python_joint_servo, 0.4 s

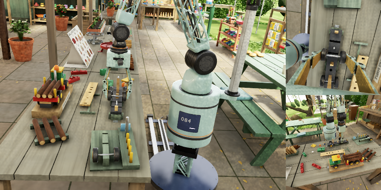R joints 56 22 141 0 17 -77, 294 -389 92, 0 0 -100, 37 -93 0, 99. Torso joints 34. Base. Camera 1509 122 667, -88 -26 -40, -32 95 7
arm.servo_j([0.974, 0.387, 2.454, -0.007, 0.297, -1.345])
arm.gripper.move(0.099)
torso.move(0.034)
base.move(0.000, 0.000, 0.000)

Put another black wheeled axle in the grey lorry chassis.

arm.servo_j([0.976, 0.430, 2.470, -0.008, 0.238, -1.355])
arm.gripper.move(0.089)
